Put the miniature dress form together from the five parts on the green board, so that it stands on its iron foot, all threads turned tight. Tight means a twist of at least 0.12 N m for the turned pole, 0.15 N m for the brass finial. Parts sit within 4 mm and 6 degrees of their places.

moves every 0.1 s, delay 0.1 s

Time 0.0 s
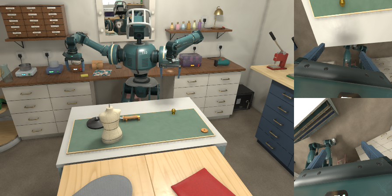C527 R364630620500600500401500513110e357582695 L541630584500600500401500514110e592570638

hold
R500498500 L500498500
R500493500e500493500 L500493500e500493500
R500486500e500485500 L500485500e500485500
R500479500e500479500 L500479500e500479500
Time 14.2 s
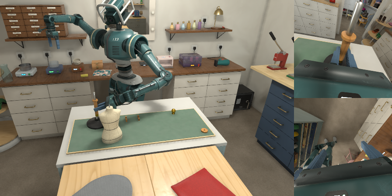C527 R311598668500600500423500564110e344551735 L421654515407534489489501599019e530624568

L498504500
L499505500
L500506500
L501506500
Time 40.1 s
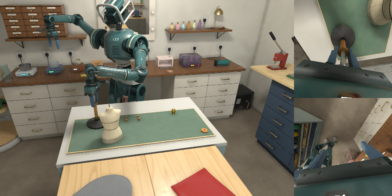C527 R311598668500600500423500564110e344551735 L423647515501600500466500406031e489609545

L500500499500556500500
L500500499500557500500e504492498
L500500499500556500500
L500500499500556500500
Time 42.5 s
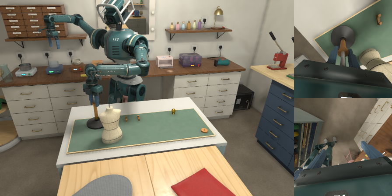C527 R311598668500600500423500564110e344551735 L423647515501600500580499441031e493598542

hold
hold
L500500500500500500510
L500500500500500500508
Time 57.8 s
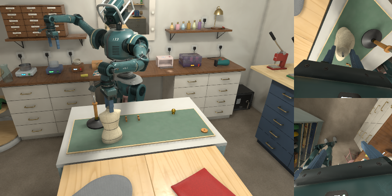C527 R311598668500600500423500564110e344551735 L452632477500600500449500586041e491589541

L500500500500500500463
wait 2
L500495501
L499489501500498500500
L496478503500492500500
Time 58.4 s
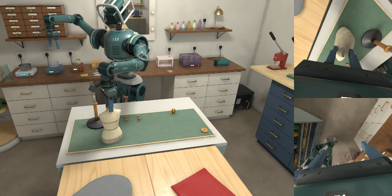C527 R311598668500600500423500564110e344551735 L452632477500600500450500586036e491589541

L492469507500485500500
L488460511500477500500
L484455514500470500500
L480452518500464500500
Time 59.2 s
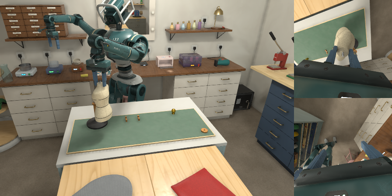C527 R311598668500600501423500564110e344551735 L440600488500600500403500525036e484575541

L480461520500464500500e491465510
L484469518500472500500e493473509
L488477515500479501500e496480507
L492487511500488501500e499489504
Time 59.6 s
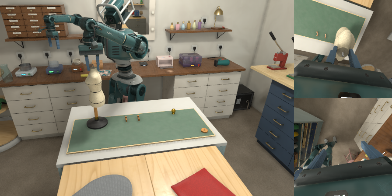C527 R310598668500600501423500564110e344550735 L432584496501600500403501474036e479561545

L495494508500495500500e500495502
L498498504e500498501
hold
hold
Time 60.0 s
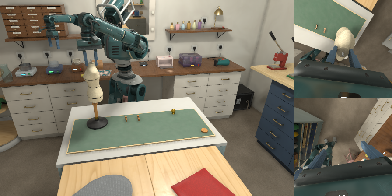C527 R311598668500600500423500564110e344551735 L429580499500600500407500463036e479558546

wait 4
L499499503
L497500507e504498500
L495500514e509496501
L493500519e511494502
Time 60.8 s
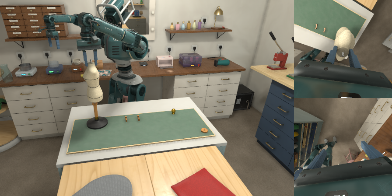C527 R311598668500600501423500564110e344551735 L429581501500600500407500463036e480557546

L491501523e511494502
L491503524500499500500e510493502
L492503521e508493503
L494502516e504495502
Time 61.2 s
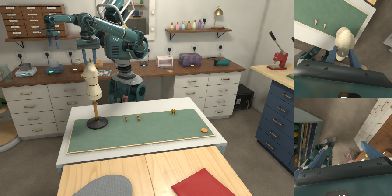C527 R311598668500600501423500564110e344551735 L425582510500600499407500463036e485555547

L496501509
L498501505
hold
hold
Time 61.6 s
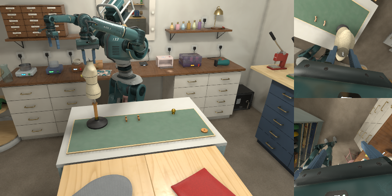C527 R311598668500600500423500564110e344551735 L423583514500600500407500463036e486554547

hold
L500500500
L500501500
L500502501
L500503501
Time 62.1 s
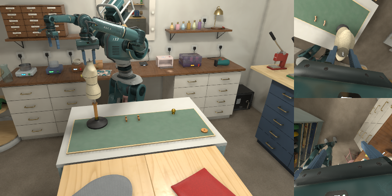C527 R311598668500600500423500564110e344551735 L423583514500600500407500463036e486554547

L500504500
L500504500
L500505500
L500505500
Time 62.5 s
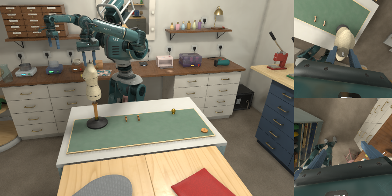C527 R311598668500600500423500564110e344551735 L423585514500600499407500463036e487555547

L500505500
L500504501
L500504501
L500504500
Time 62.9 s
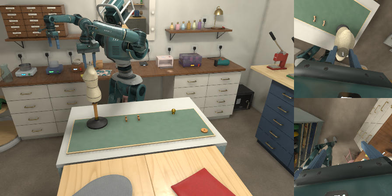C527 R311598668500600500423500564110e344551735 L423588514500600499407500463036e488556546

L500505500
L500505500
L500505501
L500504501
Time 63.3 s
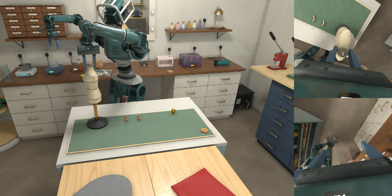C527 R311598668500600500423500564110e344551735 L423590514500600500407500463036e488557546

L500504500
L500504500
L500505500
L500505500
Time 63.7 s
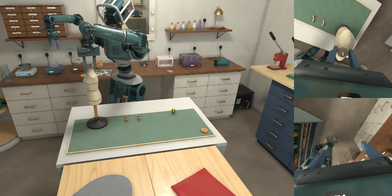C527 R311598668500600500423500564110e344551735 L423593514500600499407500463036e489558545

L500504500
L500504500
L500505501
L500505501
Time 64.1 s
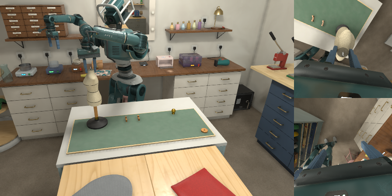C527 R311598668500600500423500564110e344551735 L423595514500600500407500463036e489559545

L500504500
L500504500
L500504500
L500499500
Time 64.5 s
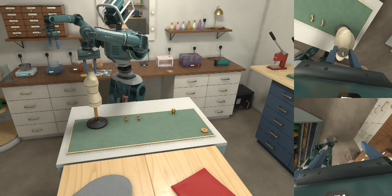C527 R311598668500600500423500564110e344551735 L423596514500600499407500463036e490560545

hold
hold
hold
hold
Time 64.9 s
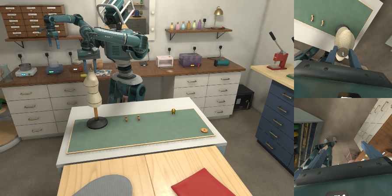C527 R311598668500600500423500564110e344551735 L423596514500600500407500463036e490560545

hold
L500500500500500500520
hold
hold
hold
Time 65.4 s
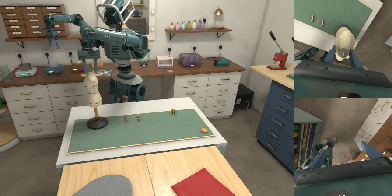C527 R311598668500600500423500564110e344551735 L423596514500600499407500463047e490560545

hold
hold
L500495500
L500489500
L500481501
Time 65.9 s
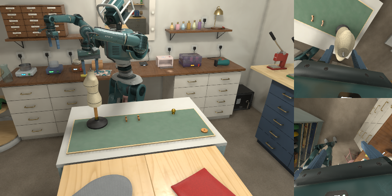C527 R311598668500600500423500564110e344551735 L423596514500600500407500463056e490560545

L500475500
L500471500
L500472500e491484506
L500478500e494483507
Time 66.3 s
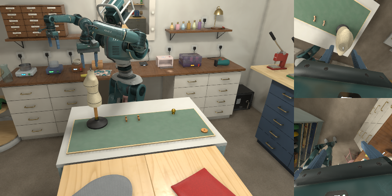C527 R311598668500600500423500564110e344551735 L423586514500600500407500463056e487556546

L500485500e496487506
L500493500e498493503
hold
hold
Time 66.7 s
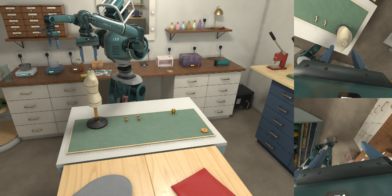C527 R311598668500600500423500564110e344551735 L423579514500600500407500463056e485551548

hold
B500500504
B498501517
B496503534
B495504550
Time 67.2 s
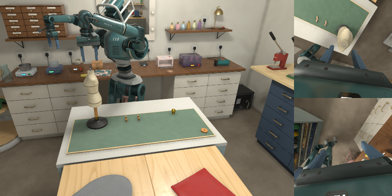C527 R310598666500600500422500562110e343551733 L426579514500600499408500461056e487551549

L502500499500500500500 B494505560
B493506566
B493506565
B493505560
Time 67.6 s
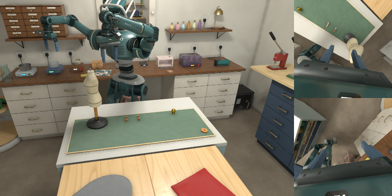C527 R316598643500600501412500548110e336551715 L455579513501600500416500446056e509551558

B494503549
B496502534
B499501516
hold
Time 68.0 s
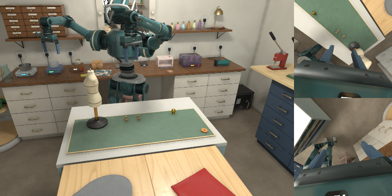C527 R323598624500600501406500534110e332550698 L481579516500600500425500434056e527551569

hold
hold
hold
hold
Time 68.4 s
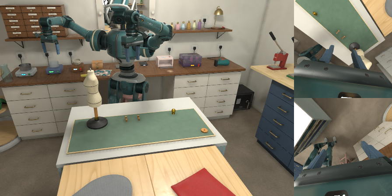C527 R323598623500600501406500534110e332551698 L481579516501600500425500434056e528551569

hold
hold
L504503500500500500507
L509508499499501499500
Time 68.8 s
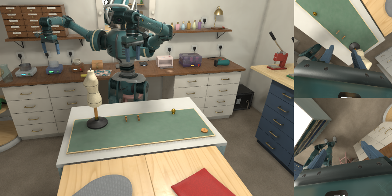C527 R323598623500600500406500534110e332551697 L481579516501600500425500434056e528551569

L517515497498501499500
L525521495498501499500
L534527494497502498500
L540532493496502497500
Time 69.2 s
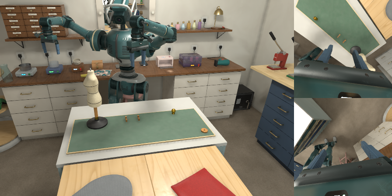C527 R323598623500600500406500534110e332551697 L490586515502600497424500435063e535554570

L543536493496502497500
L543536493496502497500e531517513
L543536492496502497500e528515514
L543535492496503497500
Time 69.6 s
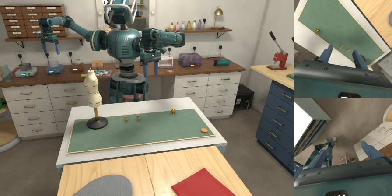C527 R324598623500600500406500534110e332551697 L508601512507599491422499437063e548562575

L544536493496503497500
L544537492495502497500
L543536492495502497500
L543536493496502497500
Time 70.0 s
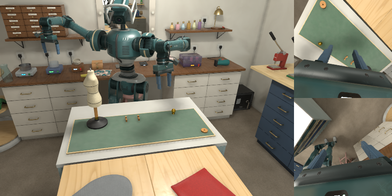C527 R324598623500600500406500534110e332551697 L527617509510598484420499441063e559570581

L543535493496502497500
L544536492496502497500
L544536492495503497500
L544536492495503497500
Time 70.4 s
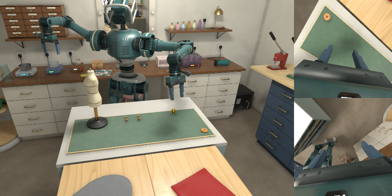C527 R323598623500600500406500534110e332551697 L543630506513597479418499443063e566577587

L544535493496502497500e507508509
L543535493496502497500e505507506
L542535492495502497500e503507504
L542536492495502497500e501508500
